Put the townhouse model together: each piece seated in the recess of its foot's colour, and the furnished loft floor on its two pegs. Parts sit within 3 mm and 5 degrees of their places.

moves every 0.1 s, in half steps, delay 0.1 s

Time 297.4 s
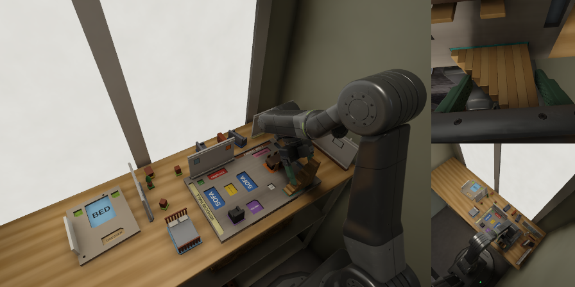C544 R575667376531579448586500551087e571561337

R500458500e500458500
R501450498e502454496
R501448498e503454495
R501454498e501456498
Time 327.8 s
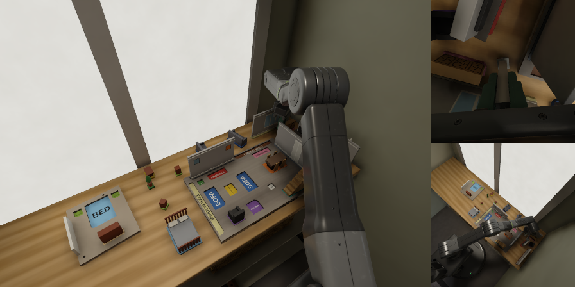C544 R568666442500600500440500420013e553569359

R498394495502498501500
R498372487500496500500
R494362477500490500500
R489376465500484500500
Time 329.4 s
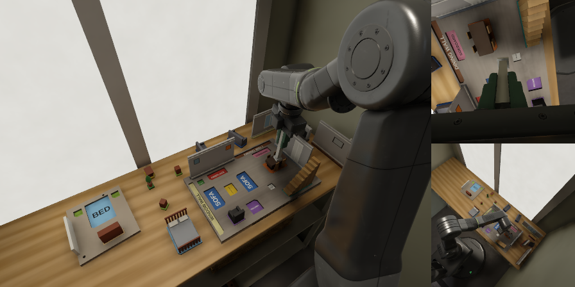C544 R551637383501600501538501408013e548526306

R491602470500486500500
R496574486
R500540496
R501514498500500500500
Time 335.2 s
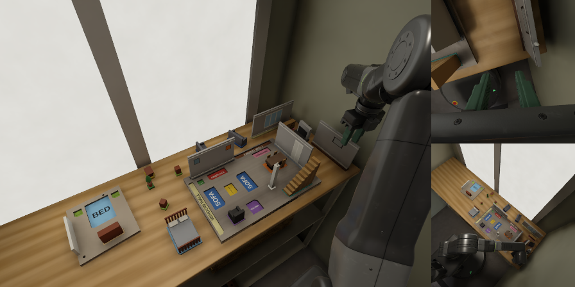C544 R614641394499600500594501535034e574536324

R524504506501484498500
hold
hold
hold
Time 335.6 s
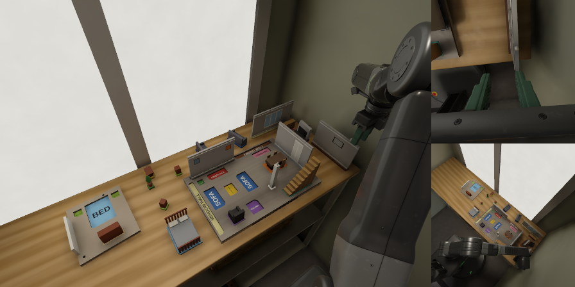C544 R621642395500600500588500548034e577539327

hold
hold
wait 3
R492504519
R487508541
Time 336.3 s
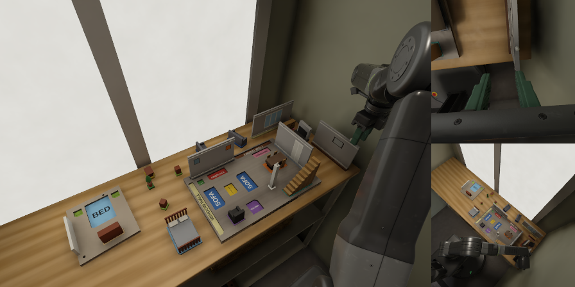C544 R620642396500600500588500548034e577539327

R484514564
R484516573500498500500
R482520568
R486524552
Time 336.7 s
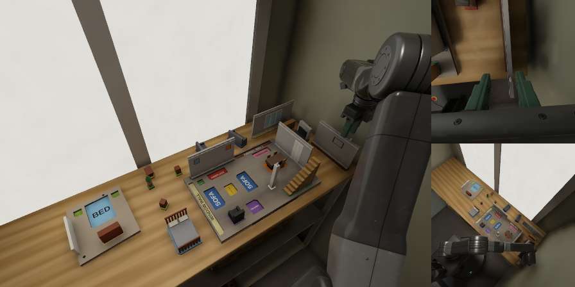C544 R617645410500600500587500549034e577545335

R491546534
R497568519
R498568508
R499552502
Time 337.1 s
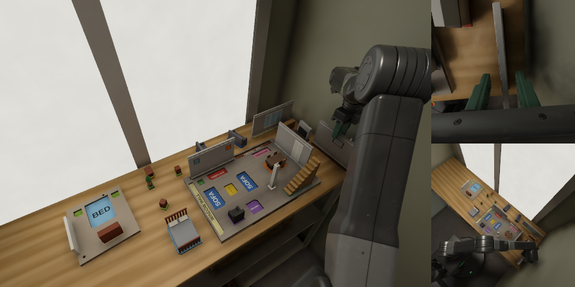C544 R616656416500600500587500549034e577553343

R498528499
hold
hold
R499500497500500500466
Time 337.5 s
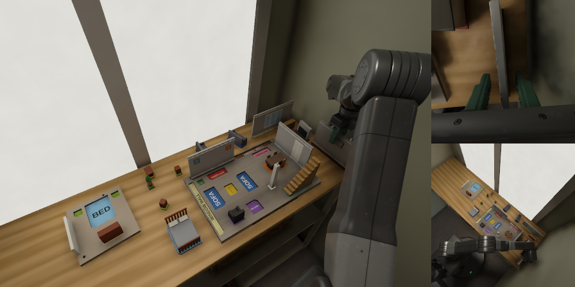C544 R615661416500600500587500549034e578555346

hold
hold
hold
hold
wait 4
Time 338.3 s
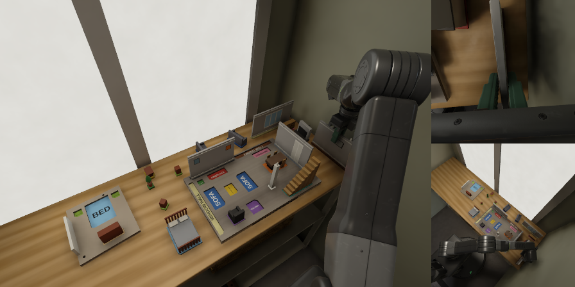C544 R615661416500600500587500549008e578555346

hold
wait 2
R498470499
R497434501
R491394500500494500500
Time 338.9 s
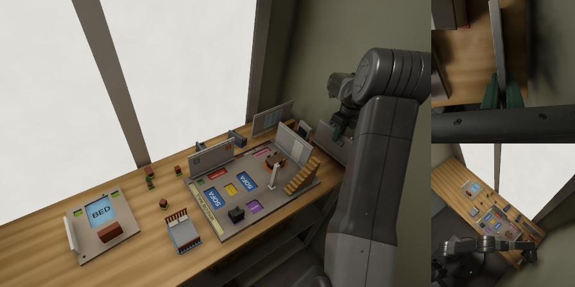C544 R615657416500600500587500549008e578555345

R479374500500488500500
R459368501500478500500
R440380502500466500500
R418404504500454500500
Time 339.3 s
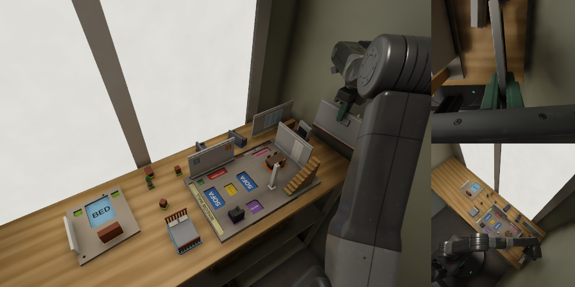C544 R609631417500600500581500559008e573546337

R404432505500444500500
R394460507500438500500
R390478507500436500500
R387488508500434500500
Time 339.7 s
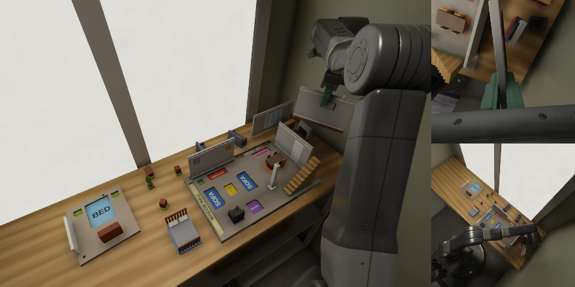C544 R589618418500600500550500587008e564540332

R387488508502434501500
R388490506502436501500
R388492506502436501500
R390496507500434500500
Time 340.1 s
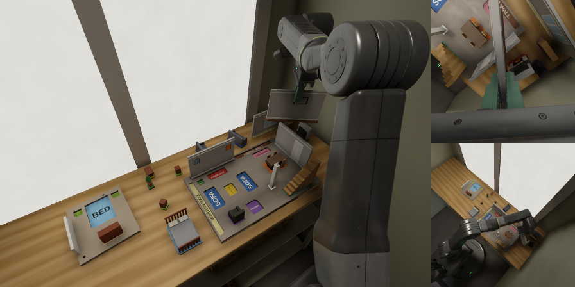C544 R565616420500600501503499600008e553538330

R390502507500436500500
R397518506500440500500
R411538505501448503500
R444572502501468503500
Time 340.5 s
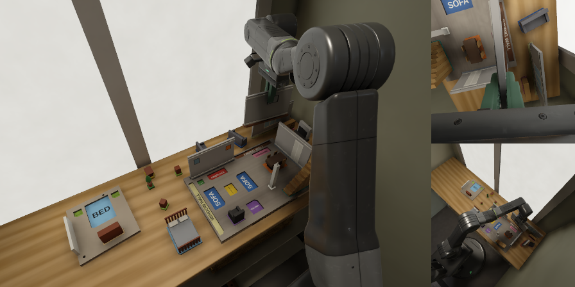C544 R542618422500600500458500591008e544539331

R477600501500486500500
R496624500500496500500
R501630498
R502608496
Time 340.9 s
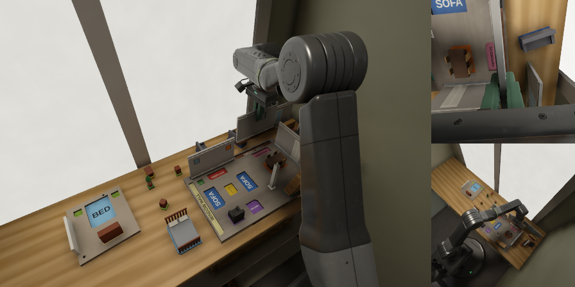C544 R537640422500600500449500586008e540544336

R501574498
R501538498
hold
hold
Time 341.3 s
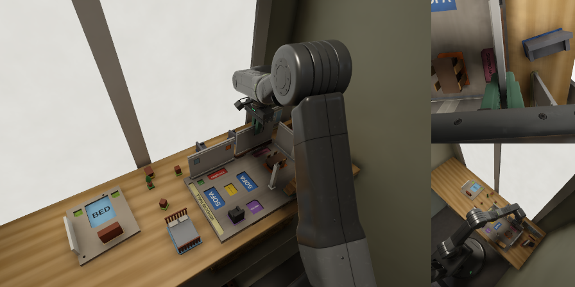C544 R537654422500600501449499586008e539549342

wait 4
R501498498
hold
R501500498
hold
hold
R501504498
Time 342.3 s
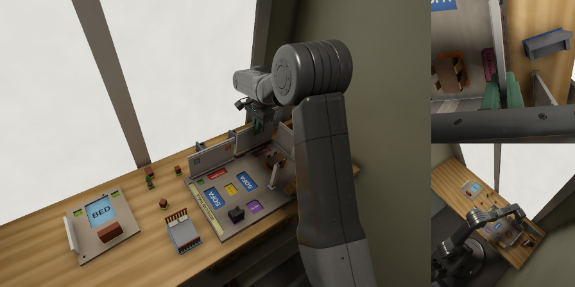C544 R537654422500600501449499586008e539549341

R501508498
R501508498
R501506498
R499506497
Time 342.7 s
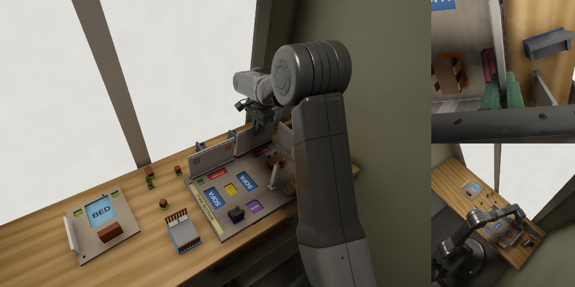C544 R537655422500600501449499586008e539550342

R499508497
R498510499
R500510500
R501508498
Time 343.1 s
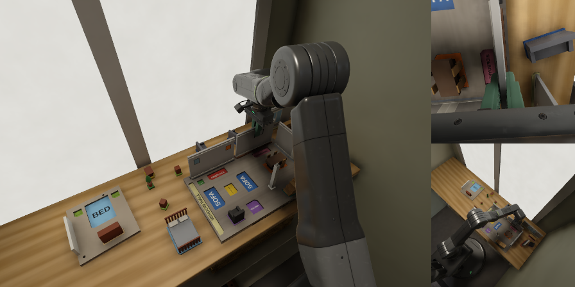C544 R537657422499600501449499586008e538550343

R501506498
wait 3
R501500498500500500510
R501500498500500500508
hold
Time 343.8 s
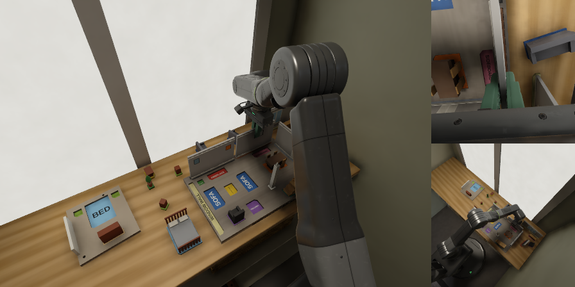C544 R537658422500600501449499586008e538551343

hold
hold
hold
hold
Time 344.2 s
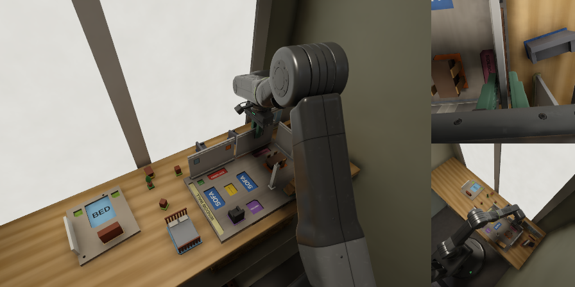C544 R537658422500600501449499586016e538551343

hold
hold
R498476499
R498446499
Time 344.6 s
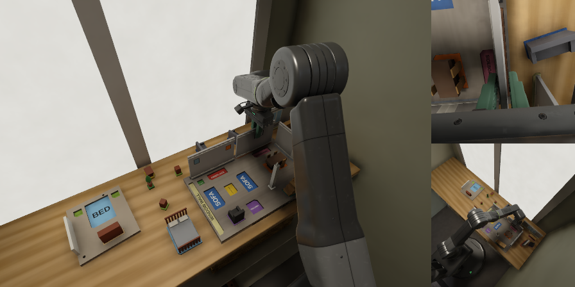C544 R537658422500600501449499586016e538551343

R497418501
R494410508500496500540
R479432530500488500540
R463472553498480499540
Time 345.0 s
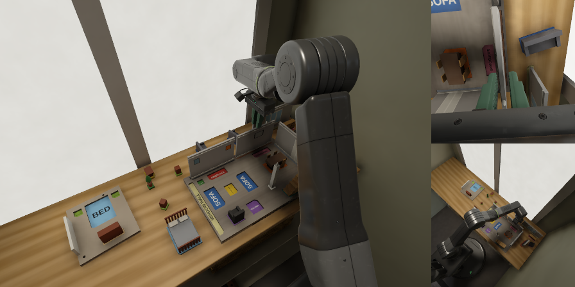C544 R537643423500600501448499585016e539546338

R452520569498476499540
R448554572500474500540
R460588558500480500540
R474604536500486500538
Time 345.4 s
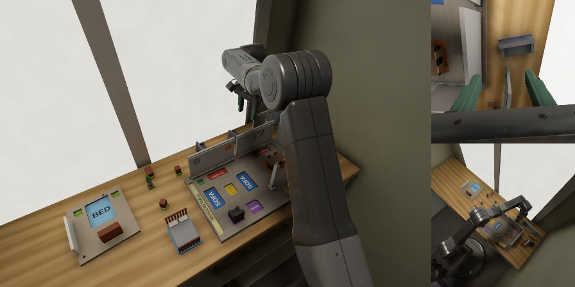C544 R527644437500600500435500576068e534558348

R487594516
R495566504
R500534500
hold
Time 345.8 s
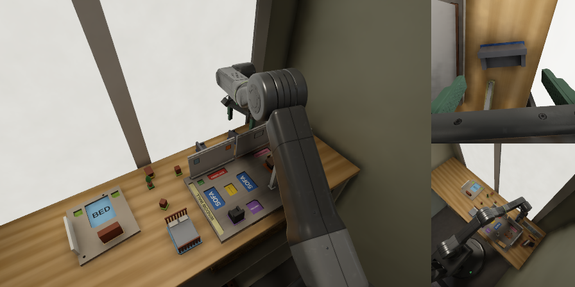C544 R524662442500600499430501572106e531569356

hold
hold
R495530493
R489562487
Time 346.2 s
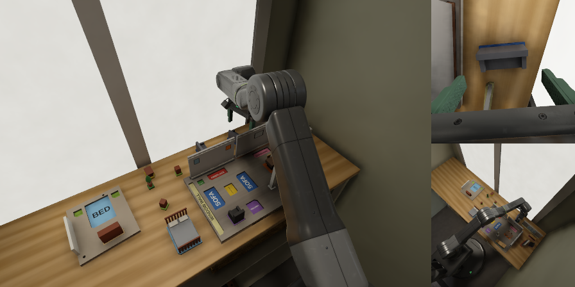C544 R524664442500600500430500572106e530570357

R489576487
R493566492
R497540494
R499516497
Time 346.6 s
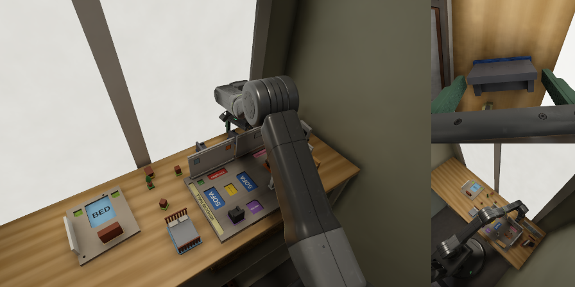C544 R522679440500600499430501572106e528575359

R501500498
R501500498500500500467
hold
hold
hold
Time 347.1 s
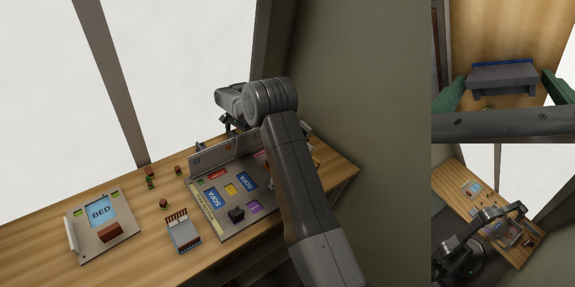C544 R522679440500600500430500572106e528576359

hold
hold
hold
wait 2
R501500498502500501490
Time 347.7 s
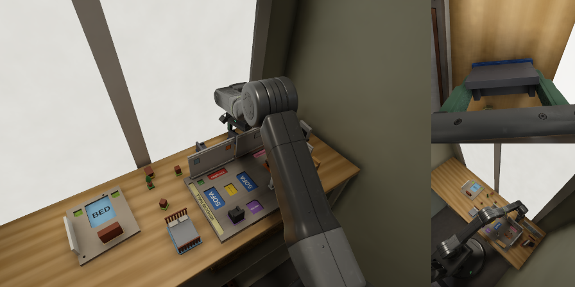C544 R522679440500600500430500572080e528576359

hold
hold
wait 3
R501470498
R499436497
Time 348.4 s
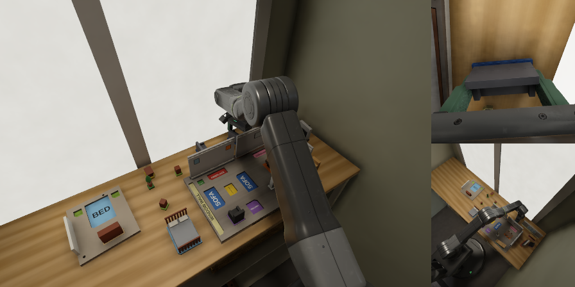C544 R522679440500600500430500572079e528575359

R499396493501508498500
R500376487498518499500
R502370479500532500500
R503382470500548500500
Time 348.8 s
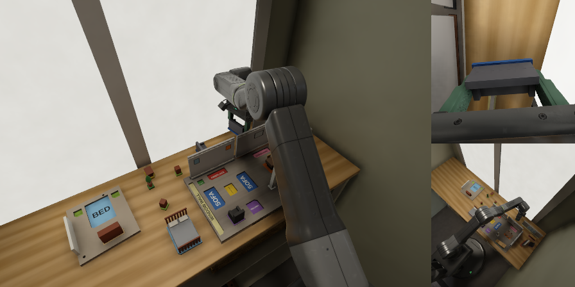C544 R522660439500600500435500576079e530565353

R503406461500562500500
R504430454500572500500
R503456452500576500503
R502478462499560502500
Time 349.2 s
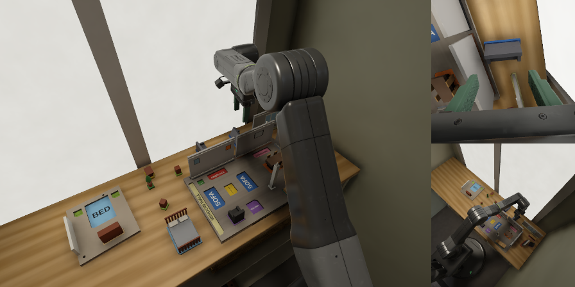C544 R522639431500600501473499596070e532552343

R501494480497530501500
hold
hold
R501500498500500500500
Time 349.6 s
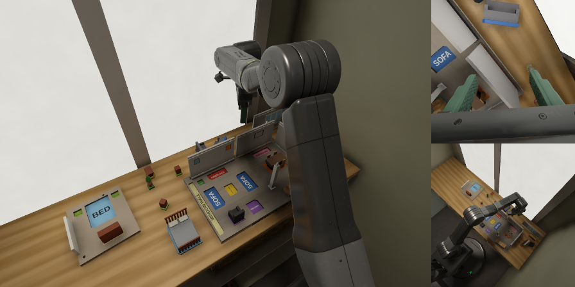C544 R523636426500600500500500600073e533548339

R499500497
R485510499500504496500
R463524501499510493520
R437546503499518488500
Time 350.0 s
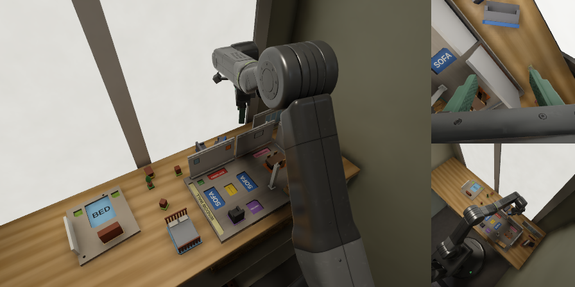C544 R520638426502600500502500600083e532549339

R421564503500526484500
R422586501500524484500
R440600502499518486500
R466592500499510493500
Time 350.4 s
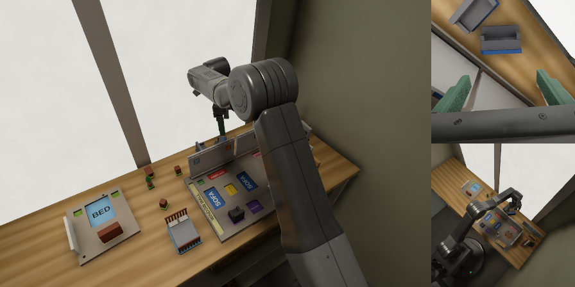C544 R505653427512599498519500598093e520558344

R485568499499504497500
R496536498
hold
R501502498
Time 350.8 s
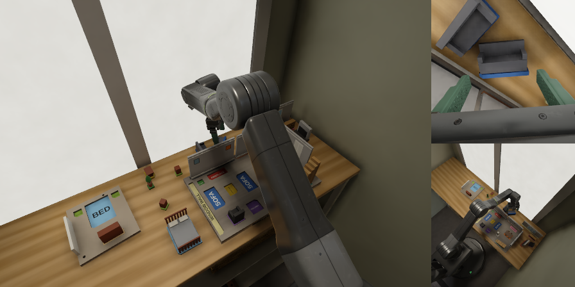C544 R502665427515599496522500598093e515567349

hold
R501500498
hold
R501504498
R501520498
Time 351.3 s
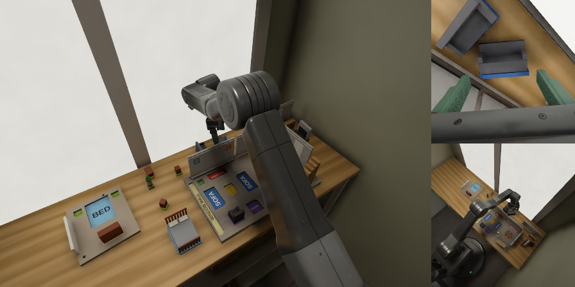C544 R502665427515599496522500598093e515567349

R501538498
R501554498
R501556498502500501500
R501550498
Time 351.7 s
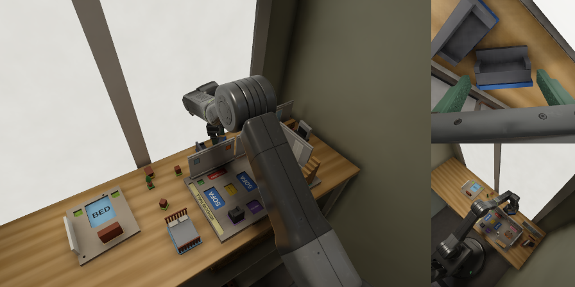C544 R502674427515599496522500598093e514570351

R501536498
hold
R501504498
R501500498500500500479
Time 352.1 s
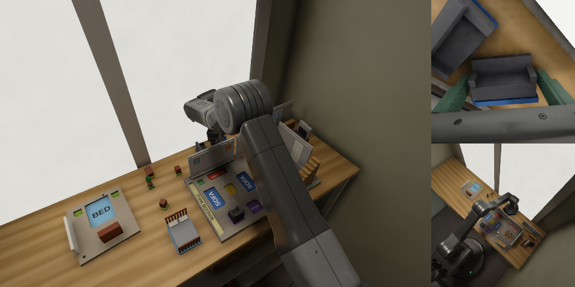C544 R502680427515599497522500598093e513574353

hold
hold
hold
hold
hold
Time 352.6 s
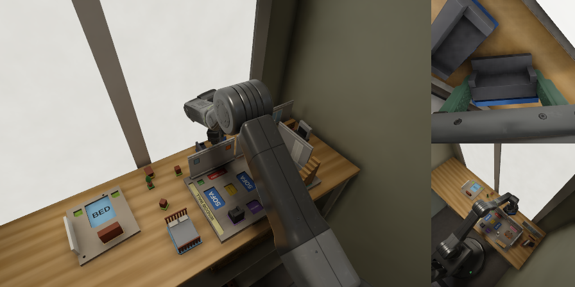C544 R502680427515599497522500598080e513574353

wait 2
R501470498
R501438498
R502398496
R503376490500498500500
R504364475500490500500
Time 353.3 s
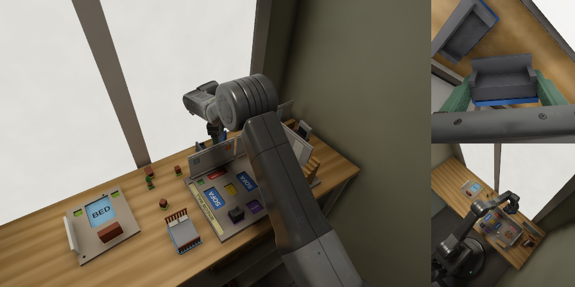C544 R502668427515599497522500598080e515568349

R508372455500482500500
R515398426501472498500
R518432403500462500500
R520474386498454499500
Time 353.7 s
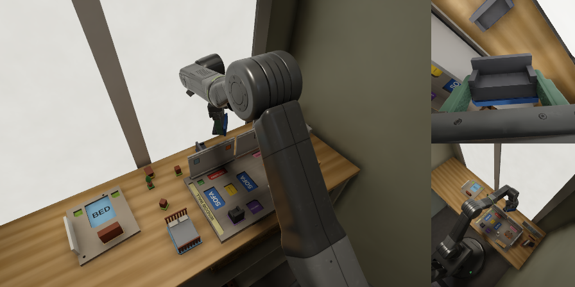C544 R504642418515599500509499600080e520550336

R523504381498452499500
R523524381500450500500
R522532383500452500500
R519550397498460499500
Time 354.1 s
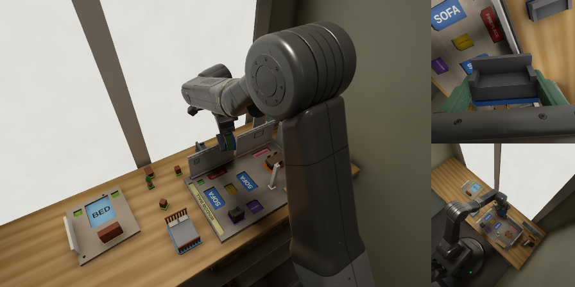C544 R508640394514599505474499597080e526535316

R514572419498468499500
R509600448500478500500
R505616469500488500500
R503604486
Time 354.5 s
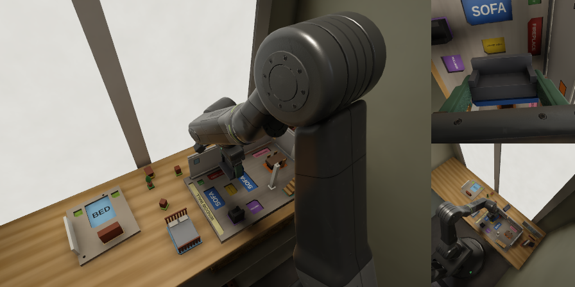C544 R511655376513599508451499587080e526532311

R501574494499498502500
R501538498
hold
hold
